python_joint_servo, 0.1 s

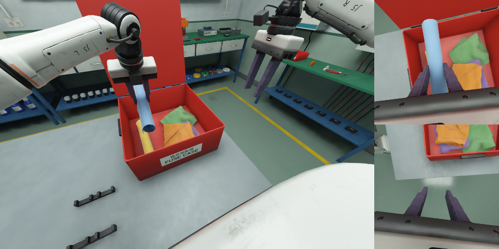R joints 128 71 -106 91 -73 108 -55, 417 -426 1072, 0 8 -100, 97 -23 -2, 51. L joints 101 -6 -85 53 -101 90 54, 606 -49 1020, 33 1 -94, -6 -100 -3, 37. Torso joints 331. Base. Head -25 45. Camera 144 -34 1302, 64 -30 -71, -42 -91 0
right.servo_j([2.240, 1.240, -1.857, 1.596, -1.267, 1.883, -0.952])
right.gripper.move(0.051)
left.servo_j([1.757, -0.097, -1.491, 0.919, -1.755, 1.563, 0.943])
left.gripper.move(0.037)
torso.move(0.331)
base.move(0.000, 0.000, 0.000)
head.move(-0.436, 0.786)

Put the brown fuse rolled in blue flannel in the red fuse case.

right.servo_j([2.241, 1.240, -1.856, 1.597, -1.266, 1.884, -0.951])
left.servo_j([1.741, -0.192, -1.502, 0.801, -1.768, 1.527, 0.916])
left.gripper.move(0.027)
